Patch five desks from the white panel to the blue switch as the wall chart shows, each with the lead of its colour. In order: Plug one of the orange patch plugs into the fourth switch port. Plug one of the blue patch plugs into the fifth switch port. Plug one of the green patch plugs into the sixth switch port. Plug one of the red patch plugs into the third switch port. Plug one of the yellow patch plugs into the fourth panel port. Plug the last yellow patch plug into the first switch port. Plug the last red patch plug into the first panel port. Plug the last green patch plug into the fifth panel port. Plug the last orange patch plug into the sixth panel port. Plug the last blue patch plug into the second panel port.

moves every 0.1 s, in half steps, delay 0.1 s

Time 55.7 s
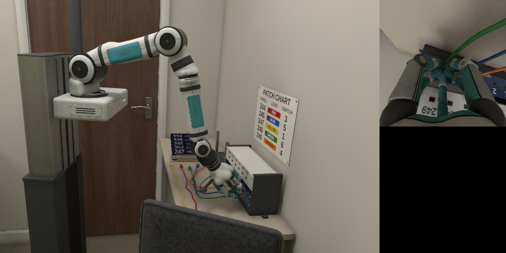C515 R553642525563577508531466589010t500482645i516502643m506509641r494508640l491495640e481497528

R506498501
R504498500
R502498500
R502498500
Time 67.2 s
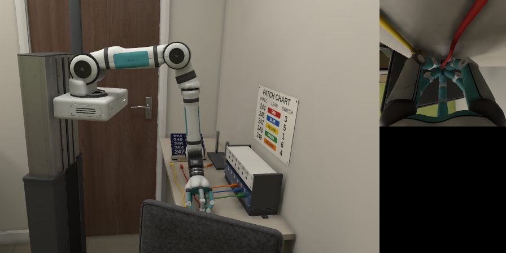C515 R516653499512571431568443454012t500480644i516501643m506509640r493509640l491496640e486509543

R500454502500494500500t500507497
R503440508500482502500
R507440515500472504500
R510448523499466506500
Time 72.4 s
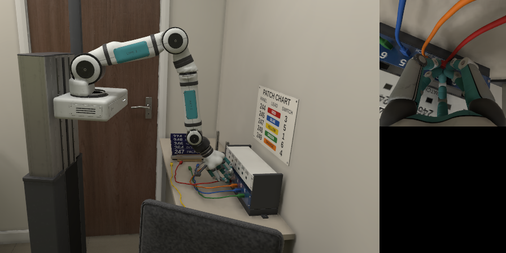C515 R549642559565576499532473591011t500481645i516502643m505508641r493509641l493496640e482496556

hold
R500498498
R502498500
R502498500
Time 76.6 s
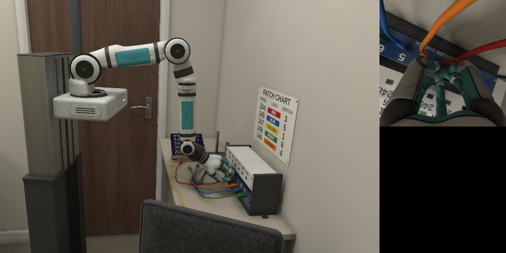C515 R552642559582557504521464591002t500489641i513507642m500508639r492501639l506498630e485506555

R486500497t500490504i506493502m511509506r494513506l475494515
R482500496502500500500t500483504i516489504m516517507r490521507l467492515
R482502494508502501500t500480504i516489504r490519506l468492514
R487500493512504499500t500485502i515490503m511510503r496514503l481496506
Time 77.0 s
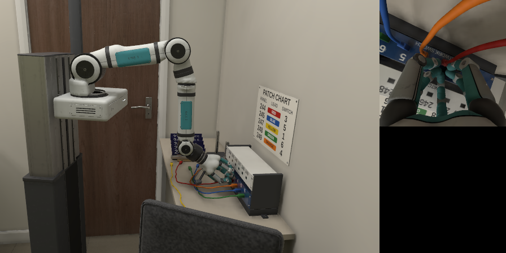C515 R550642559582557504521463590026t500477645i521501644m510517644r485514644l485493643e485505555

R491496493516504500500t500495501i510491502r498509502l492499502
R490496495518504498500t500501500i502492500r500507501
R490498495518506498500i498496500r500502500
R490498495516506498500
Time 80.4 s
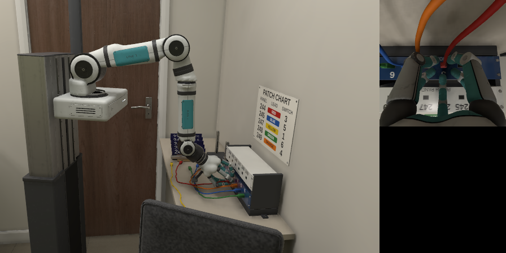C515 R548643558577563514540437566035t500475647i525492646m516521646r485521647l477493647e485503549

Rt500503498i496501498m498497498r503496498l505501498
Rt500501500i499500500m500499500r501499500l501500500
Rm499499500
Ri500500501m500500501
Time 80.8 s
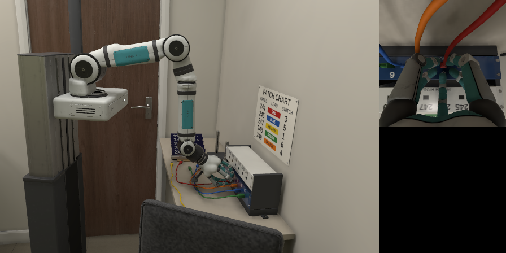C515 R548643558577563514540437566028t500478646i521493646m514518646r487517646l480494646e485503549

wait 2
R500498498t500502500i499501500r501499500l501500500
R500500498500500504500t500505500i496502500m498497500r503496500l505501500
R498502496497500506500t500505500i495502500
R498500496498500504500t500505500m497497500r503496500l505502500
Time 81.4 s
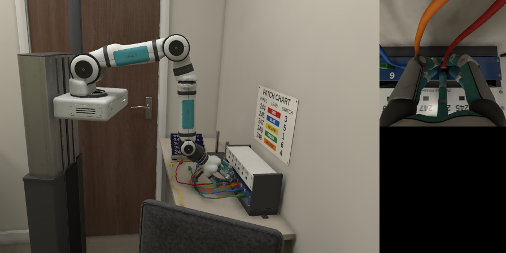C515 R548643558576564514541437567024t500481647i520494647m513517646r488516647l481494647e485502549

R498502496500500504500t500505500i500499500m497496501r503495500l505502500
R500502496499500506500t500505500m497496500r503496500l505502500
Rt500505500m497496500r504495500l505502500
Rt500500499m500499499r504495499l505502499
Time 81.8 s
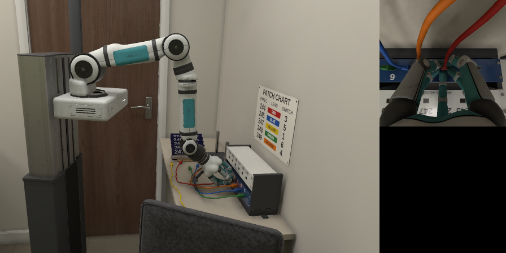C515 R548644557573567513543440567015t500486647i519494647m510515647r492511647l487496647e484502548

Rt500499499r504495499l506502499
Rr501498499
Rl506502501
Rt500506497i490503495m494492495r505491494l509504494
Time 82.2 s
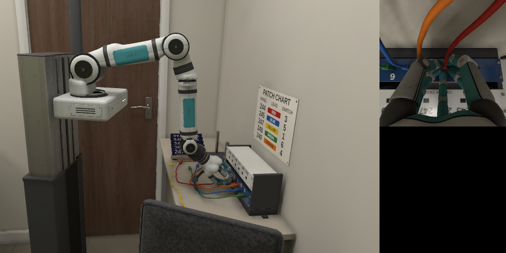C515 R548644557573567513543440567014t500485646i520493647m511515647r494509647l490496648e484501548

Rt500507497i489504495m493491495r506490494l509504493
R502500500i489504494m492491494r507489493l510504491
R504500500t500507497i488504494m492490494r508489493l511504492
R510500501t500508496i487505493m492490493r508488492l512505492
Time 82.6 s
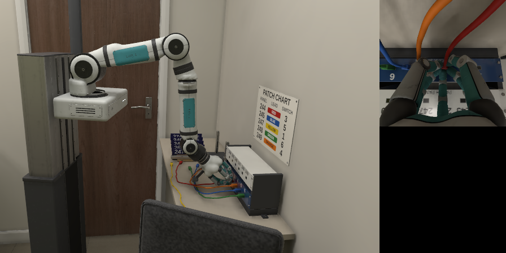C515 R548644557573567513543440567011t500487646i518493647m510513646r494509647l491496647e484501549

R514500501i486505492m491489492r509487491l513505491
R516500502t500509495i485506492m490488492r510486490l515506490
R516502502t500510494i484506491m490488491r510485489l516506489
R516502502t500509495i487506492m491490493r509488491l513506491
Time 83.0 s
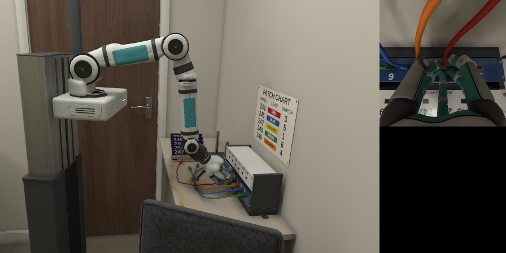C515 R549643557573567513543440567010t500487646i518493646m510512646r495508647l491496647e484502549

R518502502t500505497i491504495m494494496r506492494l508504494
R518502504
R518502504t500505498i492504497m494495497r505493496l507504496
R518502502
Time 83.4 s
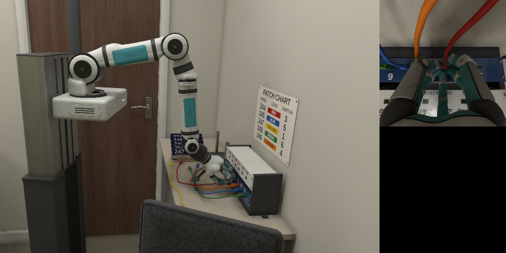C515 R550643558573567513543440567010t500486646i519492646m511512646r495507646l491495646e484502549

Rt500507497i490505495m493494496r506492495l509505495
Rt500506497i491505495m494495496r505493496l507505495
hold
Rt500507497i490505495m493494496r505493495l508505495
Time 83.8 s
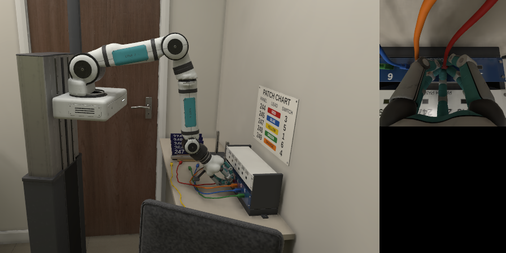C515 R550643558573567513543440567010t500485646i519492647m511512646r495507646l491495646e484502549

R514502501t500501498i494503496m496499497r501499497l502503497
R512502501t500491500i503501499m502507500r493510500l489499500
R510502501t500485500i509499500m506512501r488517501l480496500
R506500499t500484501i511498501m507513502r488516502l480495501
R502498498t500487501i510499501r488516503l486496501
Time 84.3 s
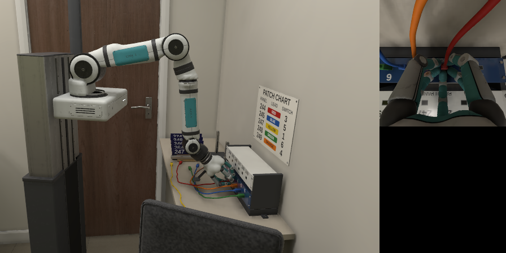C515 R550644558573567513543440567021t500479646i522491646m512517645r493511644l484495646e484502549

Rt500491500i505499500m503504500r486517504
R502494498i501500500m501501500r486518505l496498501
R502492498r486518506
R500488498t500499500r486518506l497498501
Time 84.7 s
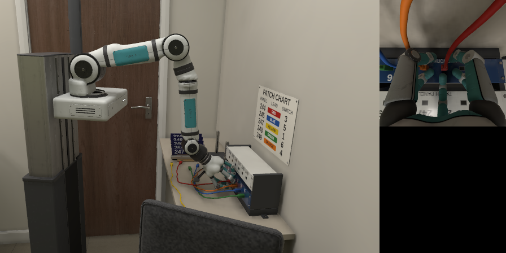C515 R549644558573567513543440567042t500465646i530490647m518525647r487517642l472492646e484502549

R496484498t500501501r487518506l497498501
R490476495t500502501r487517505
R484468494t500503500r488516504l500499500
R467462489500506500500t500503500l501500500
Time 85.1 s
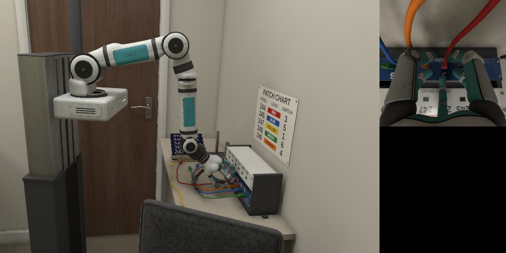C515 R547642557573567513543440567049t500466647i530491647m518525647r481526646l470490647e484500548

R451464483500514502500r495507502
R450470477499524506500t500502500r504495500
R457478472499532508500r509489498
R465486468499536508500r509488498
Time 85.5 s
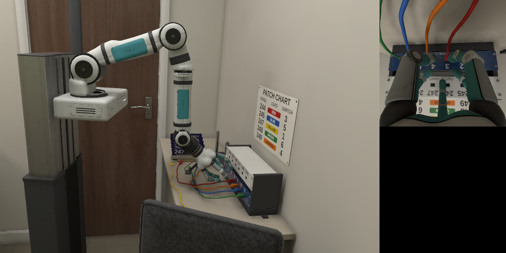C515 R539635554573568506550441563056t500469647i530491647m518525647r473537649l470490647e481491550

R467490465501538508500r506492498
R467492465501538506500
R467494465501538506500
R469494465501538508500
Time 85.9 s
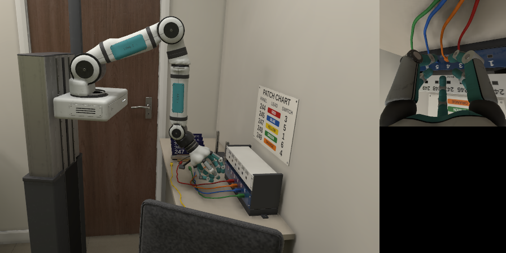C515 R532633546568572487568444546046t500469647i530491647m518525647r481526647l470490647e478486553

R467494465501538508500
R467496465503538506500
R467496465503538506500
R467496465503538506500
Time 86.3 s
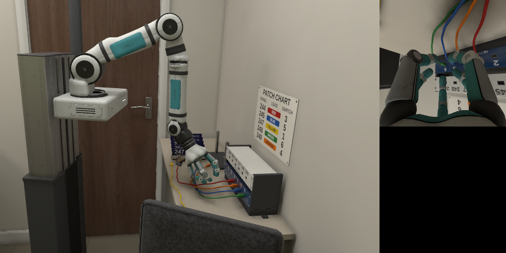C515 R525632539558576471581447524046t500469647i530491647m518525647r482525647l470490647e476484555

R467494465503536506500
R467496465503536506500
R467496465505538507500
R467496465505538507500
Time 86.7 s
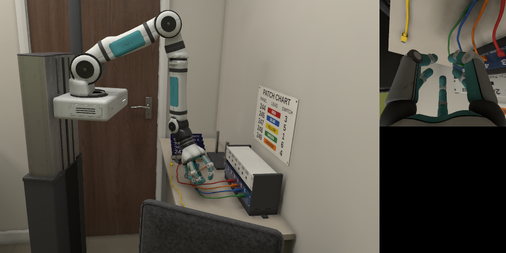C515 R518632531545579459587451500046t500469647i530491647m518525647r482525647l470490647e475481555

R467496465506538505500
R467496465506536505500
R467496465508536505500
R470500463508536505500
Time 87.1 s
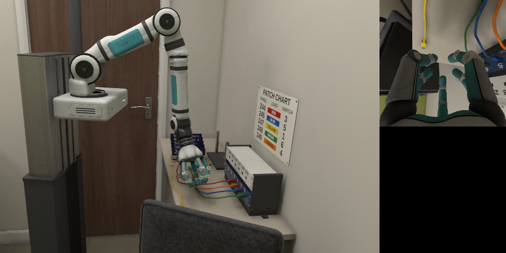C515 R511631524530583453585455474046t500469647i530491647m518525647r482525647l470490647e474479552

R470506463506536503500
R473516465506532503500
R477526470504526502500
R486530477502516500500
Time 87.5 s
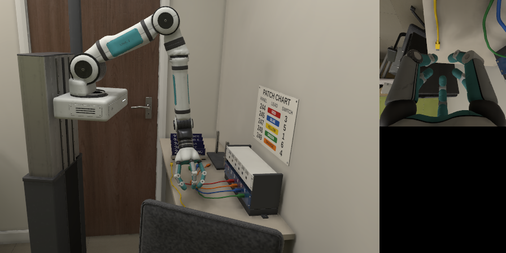C515 R505633516515586451577459451046t500469647i530491647m518525647r482525647l470490647e474479547

R493528485
R497516494
R498506498
hold
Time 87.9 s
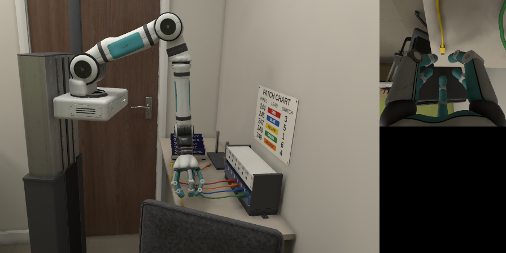C515 R503639513511586451573459445046t500469647i530491647m518525647r482525647l470490647e477484544

hold
hold
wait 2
R499510494494500499500
R499520488486500497500
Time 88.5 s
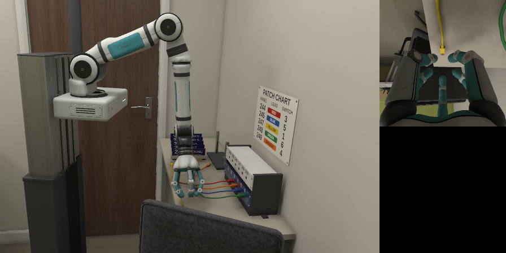C515 R503639513512586450573459445046t500469647i530491647m518525647r482525647l470490647e477485544

R501530486476500496500
R502534484473500493500
R500538482475500493500
R500538480479500494500
